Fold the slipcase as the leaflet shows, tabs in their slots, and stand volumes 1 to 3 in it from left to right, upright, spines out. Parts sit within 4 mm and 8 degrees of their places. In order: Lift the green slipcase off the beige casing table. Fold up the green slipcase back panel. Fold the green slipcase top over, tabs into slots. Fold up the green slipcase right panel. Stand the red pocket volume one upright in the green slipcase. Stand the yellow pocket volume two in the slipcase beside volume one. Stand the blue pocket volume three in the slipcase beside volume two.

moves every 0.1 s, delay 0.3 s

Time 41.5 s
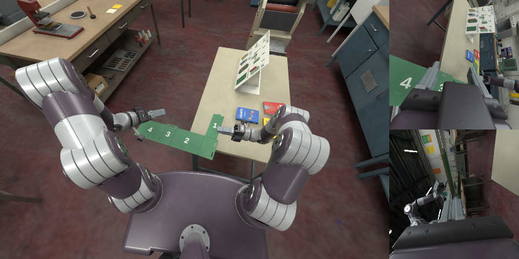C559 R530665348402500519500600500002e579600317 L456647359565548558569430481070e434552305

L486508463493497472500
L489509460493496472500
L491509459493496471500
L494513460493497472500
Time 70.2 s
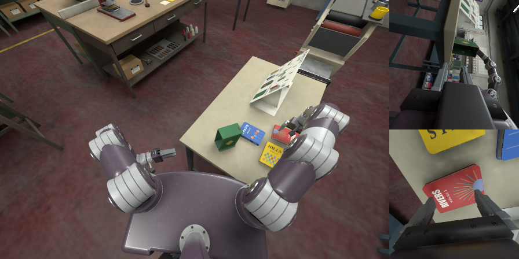C559 R645696358508599510423500563094e603596312 L474705332597500524500400500031e412637322

hold
hold
R500502501
R499508503501501499500
R499512503
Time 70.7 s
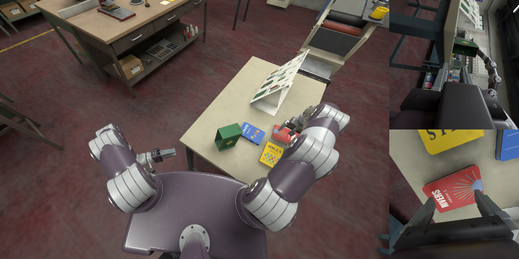C559 R644696358508599510423500563094e603595312 L474705332597500524500400500031e412637322

R499512501
R500510500
R500508500
R499506499
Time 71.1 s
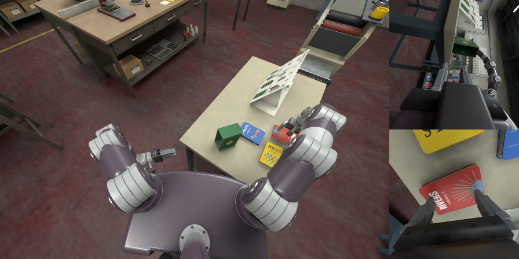C559 R644699360509599511423500564094e603598313 L474705332597500524500400500031e412637322

R499507499
L500500500
hold
hold
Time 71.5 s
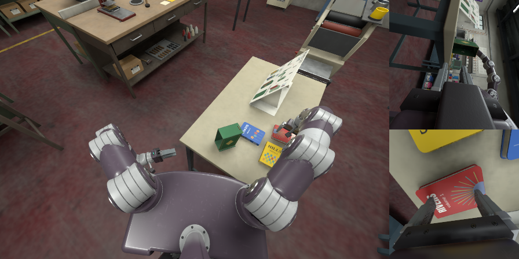C559 R645702360509599511423500564094e604601314 L474705332597500524500400500031e413637322

R496508504501502499500
R493509510502504499500
R488510516503506498500
R484510522504507497500
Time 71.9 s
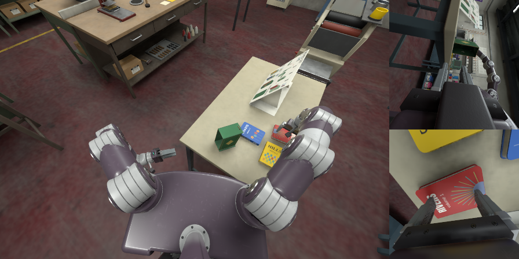C559 R645702361509599511423500564094e604602314 L474705333597500524500400500031e413637322

R478510528505507497500
R473510531505507497500
R469510532505506496500
R467510531504504496500
